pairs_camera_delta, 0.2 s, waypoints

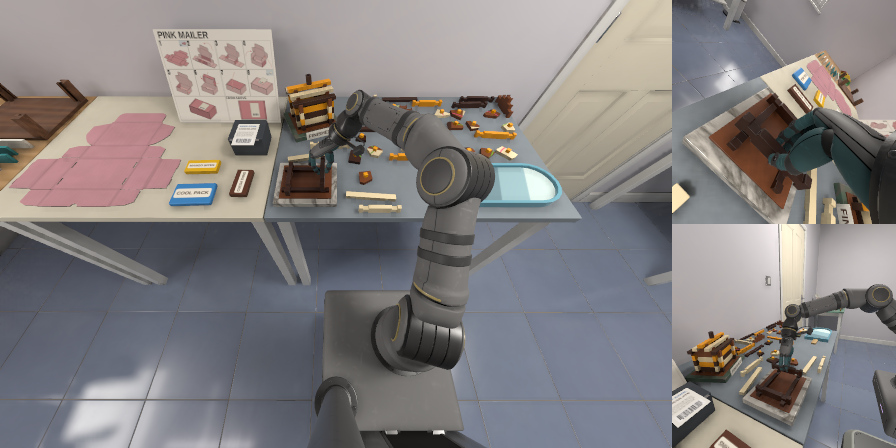R -42 -167 696, 0 53 85, -100 5 -3, 10, tips 13 28 104, 18 51 106, 3 50 106. Base. Head 0 58. Camera 574, 0 -53 -85

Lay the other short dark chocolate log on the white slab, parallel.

position x=+0 y=+3 z=+6 rotation rx=+0.0 ry=+0.3 rz=+0.2 grip=-10 thumb thumb_x=+1 thumb_y=+9 thumb_z=-3 index index_x=-1 index_y=-4 index_z=-2 middle middle_x=+0 middle_y=-2 middle_z=-1 | base forward=+1 left=+0 turn_left=+0.0 | head pan=-0.1 tilt=-0.3
